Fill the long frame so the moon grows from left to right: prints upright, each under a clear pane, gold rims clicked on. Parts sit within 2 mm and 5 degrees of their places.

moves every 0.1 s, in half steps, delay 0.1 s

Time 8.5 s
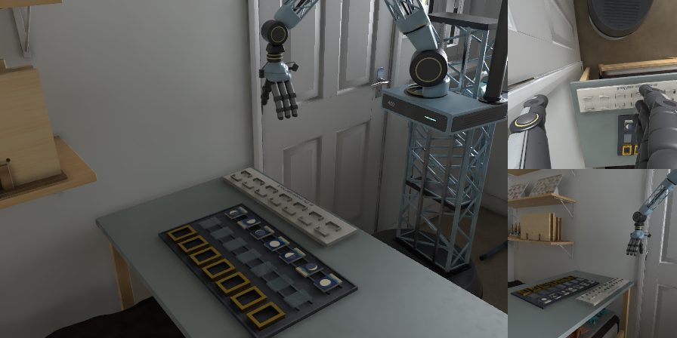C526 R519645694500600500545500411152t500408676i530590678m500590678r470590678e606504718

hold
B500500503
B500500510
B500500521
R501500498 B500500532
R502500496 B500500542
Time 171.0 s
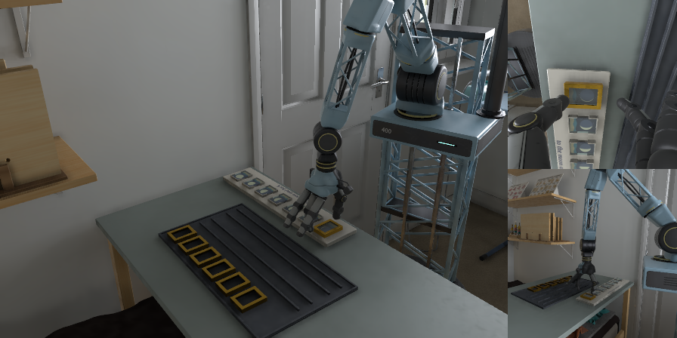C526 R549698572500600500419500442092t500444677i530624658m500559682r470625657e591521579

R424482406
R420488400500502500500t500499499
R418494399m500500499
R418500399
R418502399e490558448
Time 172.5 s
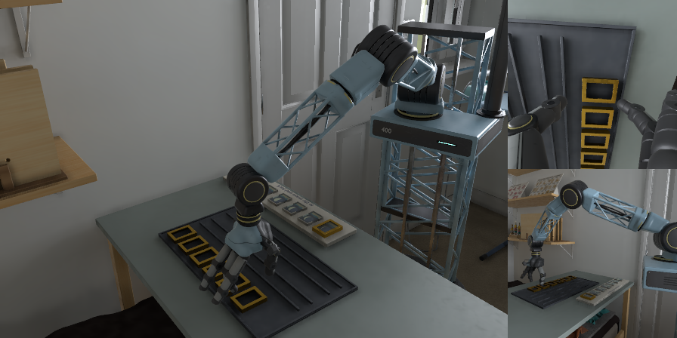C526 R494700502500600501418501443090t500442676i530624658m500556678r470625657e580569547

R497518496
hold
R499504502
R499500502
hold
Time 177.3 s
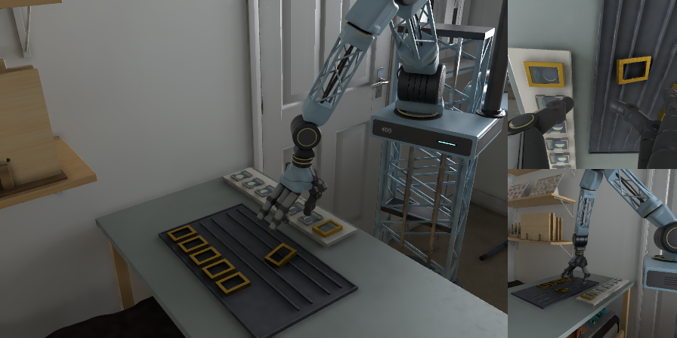C526 R530692569492600502419495442060t500457670i530623658m500540671r470623658e593524573

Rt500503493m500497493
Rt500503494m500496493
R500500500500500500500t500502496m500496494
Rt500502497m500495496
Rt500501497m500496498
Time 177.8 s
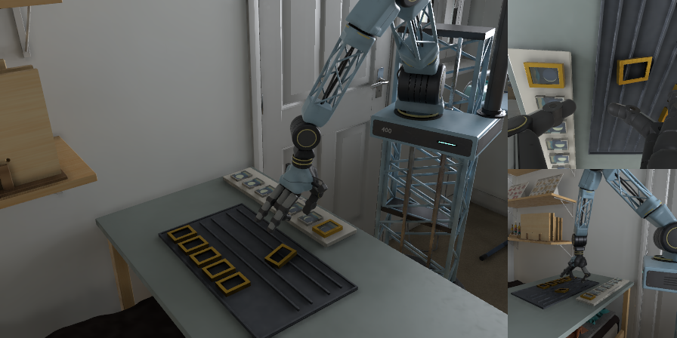C526 R530692569492600503419495442049t500462661i530624657m500534661r470625657e594524573

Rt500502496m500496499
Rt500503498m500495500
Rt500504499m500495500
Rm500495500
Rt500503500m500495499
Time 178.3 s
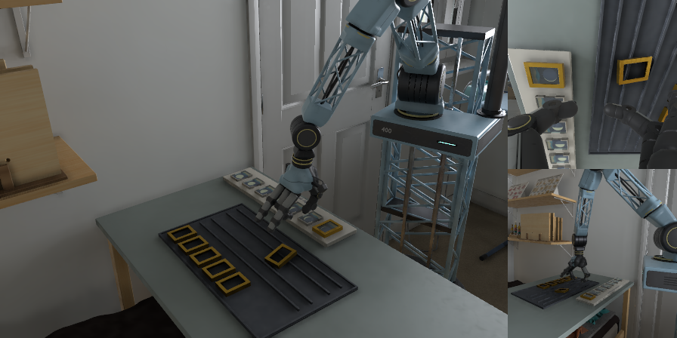C526 R530692569492600503419495442038t500466658i530624657m500528660r470625657e594524573

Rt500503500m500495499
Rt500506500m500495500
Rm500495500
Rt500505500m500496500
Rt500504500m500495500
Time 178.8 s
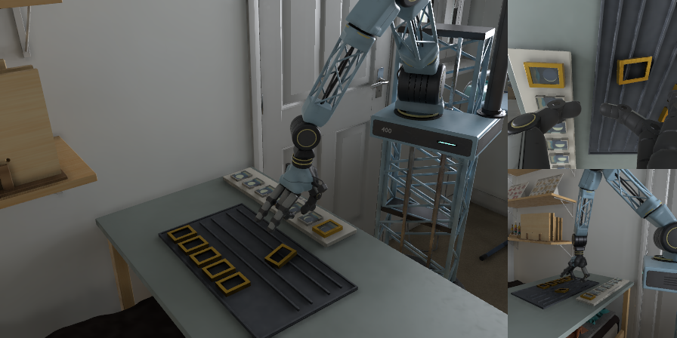C526 R530692569492600503419495442026t500471658i530624657m500521660r470625657e594524573

Rt500502500m500503500
R494500490500498500500t500497500m500509500
R481500475498496499500t500493500m500513500
R464500451499494497500t500490502m500513502
R448500429498492495500t500488507m500513507
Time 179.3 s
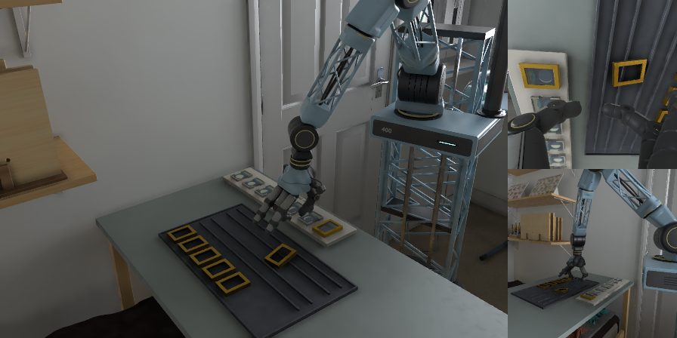C526 R526692564493600502420496440039t500468658i530624657m500530660r470625657e593526571

R436502412499490493500t500488512m500512512
R432506408499490493500t500487515m500507513e472554462
R435516414498490495500t500488512m500511512e469558464
R444528423496490496500t500488507m500511507e463560471
R459542444497492496500t500490503m500512503e462558477
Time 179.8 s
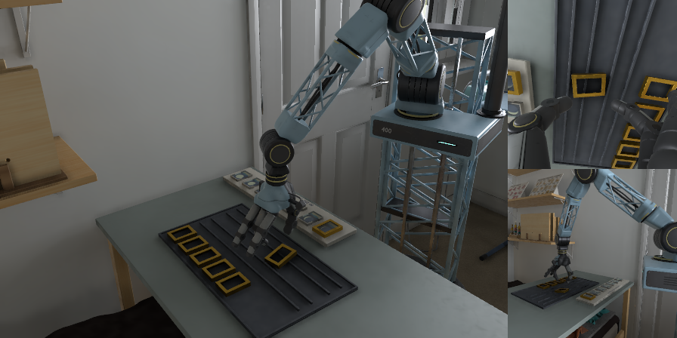C526 R510695541499600501426500433076t500449676i530624657m500548678r470625657e586541561

R473552464e465552480
R488550483497498501500m500504500e472538488
R497540496e482522496
R504526506t500500499
R509516509
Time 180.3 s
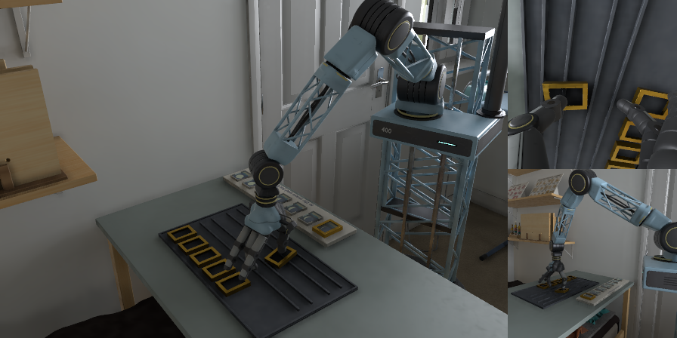C526 R507706537500600500427500431089t500442676i530624657m500555678r470625657e580550557

R514508512
R521502517
R524500523
R524500523
R518500518
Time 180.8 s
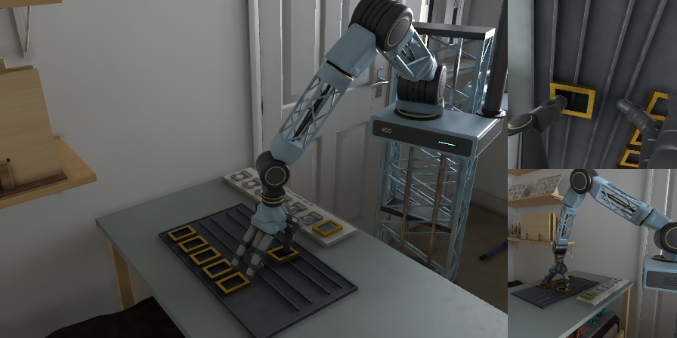C526 R512707541500600500427500431088t500443676i530624657m500555678r470625657e580547560

R512500513
R507500508
R503498504t500495500
R498486499
R498476499t500499500
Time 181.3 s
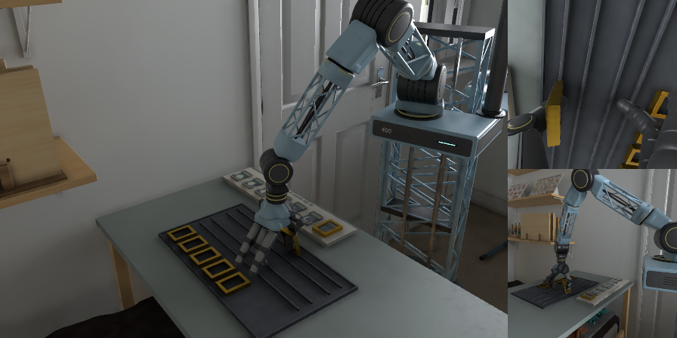C526 R513706543500600500427500431090t500442676i530624657m500555678r470625657e581545560

R513470513
R536468531
R542478537e523464516
R530490529
R515500514
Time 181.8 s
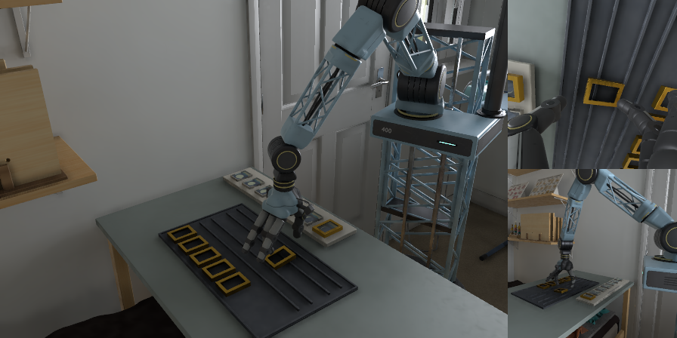C526 R520700549499600500427499431090t500442676i530624657m500555678r470625657e585537564

R505502507
hold
hold
hold
hold
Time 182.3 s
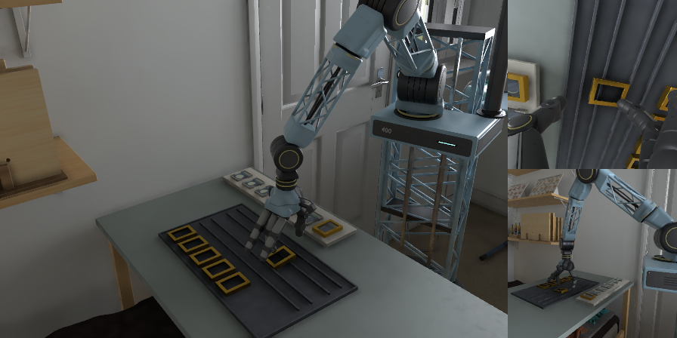C526 R521700550500600500427500431090t500442676i530624657m500555678r470625657e585537565

R492504480500510500500
R484510465500520500500
R478520467500522500500
R477524479500520500500
R483526489
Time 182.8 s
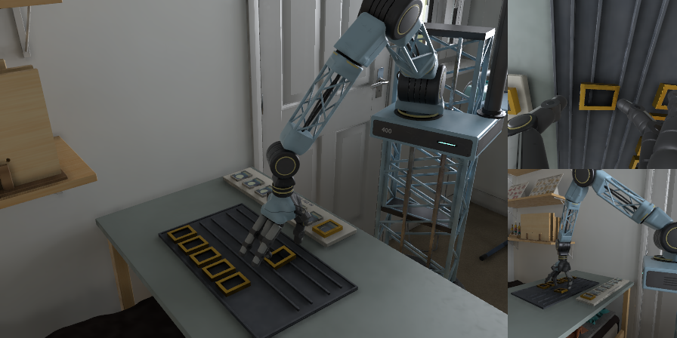C526 R517704544500600500418500443090t500442676i530624657m500555678r470625657e585543559

R494524495
R500518500
R503512504
R508506506
R513502509
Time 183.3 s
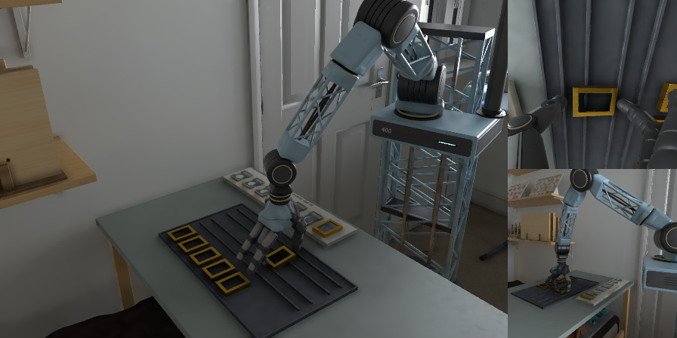C526 R516708544500600500417500444090t500442676i530624657m500555678r470625657e583546558

R519500512
R520502514
R521502515m500496500
R521502515m500491500
R520500514m500489500
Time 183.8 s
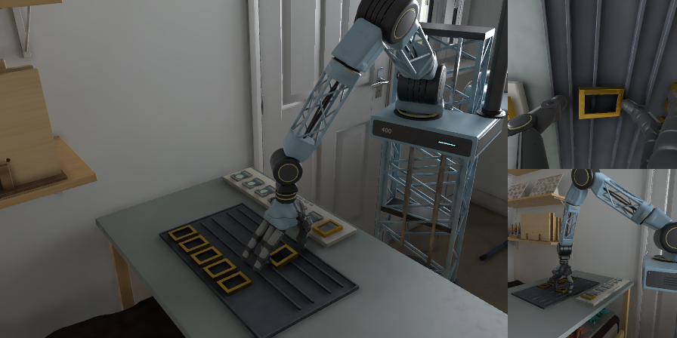C526 R521709547500600500417499444097t500442676i530624657m500563678r470625657e584543560

R517500511m500488500
Rm500487500
Rm500494500
R495500497m500501500
R493500496m500504500
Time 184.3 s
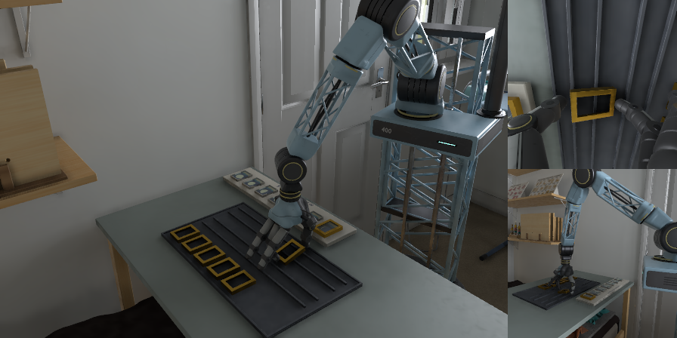C526 R523709548500600500417500443086t500442676i530624657m500551678r470625657e584542561

Re504506493
hold
hold
hold
Rt500502500m500498500
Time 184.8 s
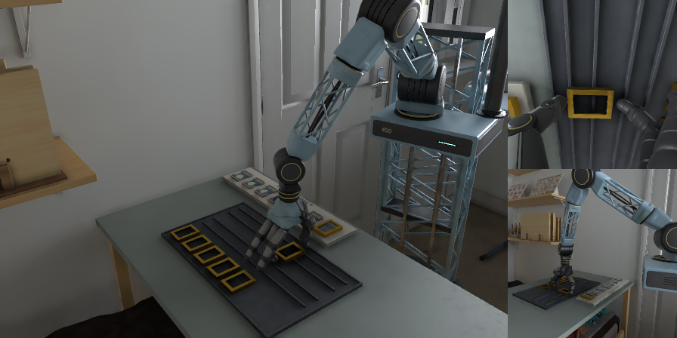C526 R522709548500600500418500443089t500442676i530624657m500555678r470625657e584543560

R500498500t500505500m500495500
Rt500505500
Rt500505500m500495500
Rt500505500m500495499
Rt500505500m500495498
Rt500502500m500498500
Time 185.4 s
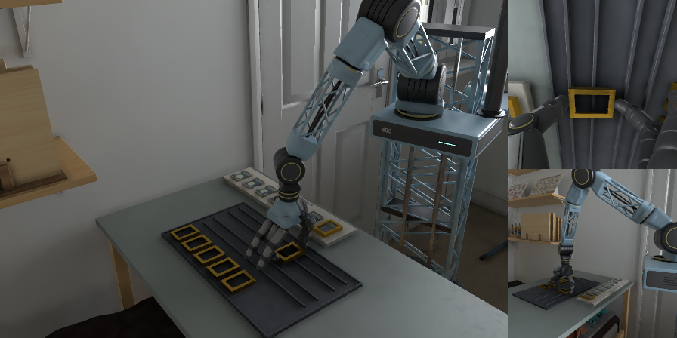C526 R522708548500600500417500443078t500447676i530624657m500549677r470625657e584543560

R500498500t500504500i500498502m500494501r500498502
R500494500t500505500i500495505m500493501r500493506
R500488500i500493506m500492500
R500482500t500505500i500492506r500493506
R501476503i500493505r500493505
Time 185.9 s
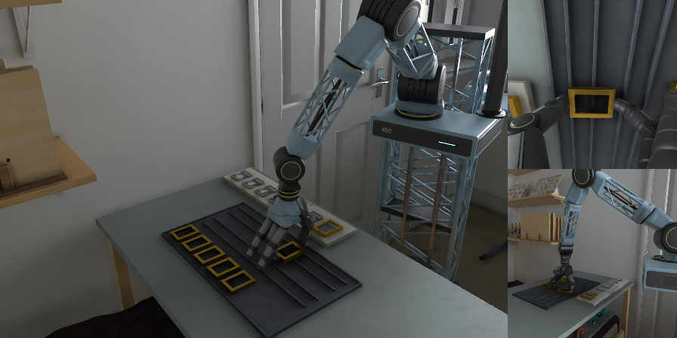C526 R522707548500600500417500444076t500448676i530619662m500548678r470619662e585542560

R508462515i500492506r500494505
R516450535501500503500i500492505r500496503
R530448562503500504500i500492505r500496502
R540456585503500504500r500500499
R545468598504498506500e521442548
